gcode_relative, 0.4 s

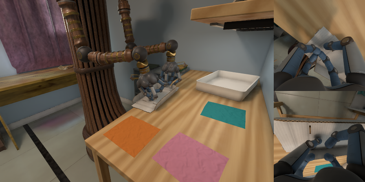R 605 -54 820, 16 21 -96, 57 78 26, 16, tips 0 -1 178, 34 0 132, 0 35 132, -34 0 132. L 583 200 830, 0 0 -100, 100 7 0, 36, tips 0 32 170, 7 0 165, 0 -23 167, -7 0 165. Base. Camera 1010 -642 1178, -62 68 -40, 75 66 -4

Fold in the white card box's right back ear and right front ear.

T1 G91 G1 X0.0 Y0.0 Z0.0 A0.0 B0.0 C0.0 S25.7
T1 M100 (thumb) 0.0 1.0 -0.8
T2 G91 G1 X0.2 Y-1.1 Z-0.7 A0.0 B0.0 C0.0 S25.4
T2 M100 (thumb) 0.0 1.4 4.0
T2 M100 (index) 1.8 0.0 5.1
T2 M100 (middle) 0.3 -1.2 3.0
T2 M100 (ring) -1.5 0.0 5.1
